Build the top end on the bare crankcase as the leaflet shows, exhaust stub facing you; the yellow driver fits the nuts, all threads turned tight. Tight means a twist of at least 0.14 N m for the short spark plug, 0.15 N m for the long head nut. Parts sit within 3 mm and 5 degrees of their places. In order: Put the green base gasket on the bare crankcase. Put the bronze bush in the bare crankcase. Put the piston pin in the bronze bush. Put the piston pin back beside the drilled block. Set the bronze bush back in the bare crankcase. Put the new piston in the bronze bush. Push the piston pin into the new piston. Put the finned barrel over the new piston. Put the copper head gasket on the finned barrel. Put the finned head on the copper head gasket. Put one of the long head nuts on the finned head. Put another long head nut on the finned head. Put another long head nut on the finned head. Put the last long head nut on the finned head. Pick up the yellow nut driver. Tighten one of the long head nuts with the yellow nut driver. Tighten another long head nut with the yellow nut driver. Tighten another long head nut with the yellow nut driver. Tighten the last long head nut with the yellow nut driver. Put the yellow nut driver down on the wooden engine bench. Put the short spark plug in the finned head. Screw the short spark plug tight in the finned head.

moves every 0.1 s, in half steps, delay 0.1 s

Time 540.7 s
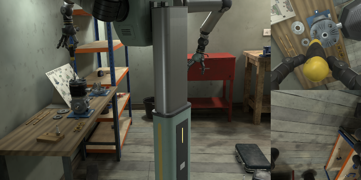C516 R610600706478597513404481482117t500432645i523567647m500567647r477567647e635484637 L399541652500600501578500437030t500525645i523397629m500477647r477400632e404450578

L501498496500604502500t500479492i500506505m500532485r500506505
L503498497502608502500t500479491i500506505m500532485r500506504
L502498498502608500500t500479492i500506505r500506504
L499498496500608500500i500507505r500505503
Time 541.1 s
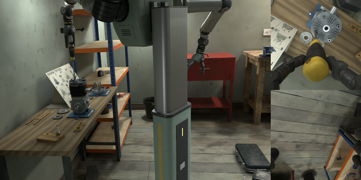C516 R610600706478597513404480482117t500432645i523567647m500567647r477567647e635484637 L399541652500600501512501401027t500523645i523404635m500478646r477407637e407445579

L499498496500610502500r500507504
L501498496502608500500e507490504
L500498498502606500500i500505503r500507504e503498503
L500498498502606502500i500505503r500507503e502502502
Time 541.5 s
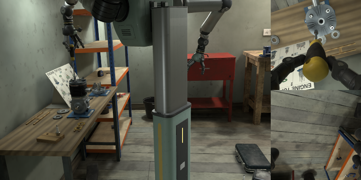C516 R610600706478597513404481482117t500432645i523567647m500567647r477567647e635484637 L399541651501600500435501424027t500523645i523411639m500478646r477414641e409443579

L501498496500608502500e500504502
L501498496500608500500i500504502r500505502
L498498498500608500500e502500502
L501498496502608500500e498506502
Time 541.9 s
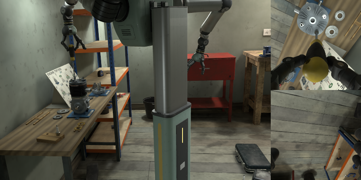C516 R609600706478597513404481482117t500432645i523567647m500567647r477567647e635484637 L399541651500600500400500494027t500523645i523416643m500478646r477421644e409443579

L501498496502608500500i500503501e500500500
L501498496500608502500e502500502
L501498496500606502500i500503501e499504504
L501498496502608500500i500503501
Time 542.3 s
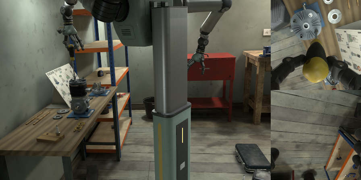C516 R609600706478597513404481482117t500432645i523567647m500567647r477567647e635484637 L399541652500600500427500569027t500523645i523420644m500478646r477422645e409443579

L501498496502608500500e503498503
L501498496500608502500e499506504
L501498496500608502500
L500498498502608500500e502500502
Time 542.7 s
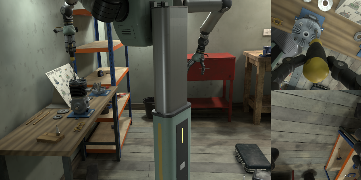C516 R610600706478597513404481482117t500432645i523567647m500567647r477567647e635484637 L399541651500600500500500600027t500523645i523422645m500478646r477422645e410442580

L501498496502608500500e496506499
L499498496502608500500e500502502
L501498496502608502500e502500502
L500498498502608502500
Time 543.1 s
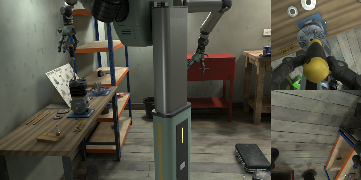C516 R609600706478597513404481482117t500432645i523567647m500567647r477567647e635484637 L399541651500600500573499569027t500523645i523422645m500478646r477422645e409442579

L500498498500608500500
L503498497500608500500
L503498497502608500500
L501498496502600502500
